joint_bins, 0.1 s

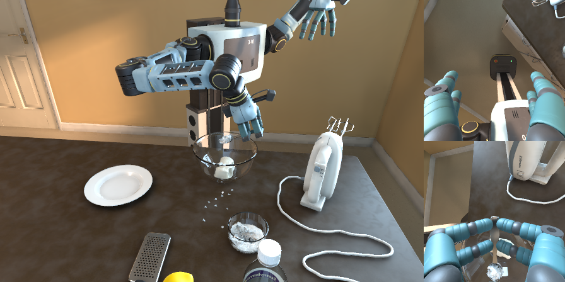R joints 73 73 -64 103 -69 83 -107, 468 -271 160, 7 49 -87, 73 -62 -29, 4, tips 19 -10 109, 19 11 109, -19 10 109, -19 -9 109. L joints 155 39 -114 103 -38 101 -32, 349 146 378, 0 0 -100, 0 -100 0, 112, tips 19 66 131, 19 -66 131, -19 -66 131, -19 66 131. Torso joints 727. Camera 960 -817 541, -69 54 -49, 62 79 0

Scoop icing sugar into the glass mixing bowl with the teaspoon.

123 132 129 125 141 123 117 0 128 128 128 128 128 128 128 128 128 128 128 128 128 128 128 128 128 128 128 255 128 128 128 128 128 128 128 128 128 128 128 128 128
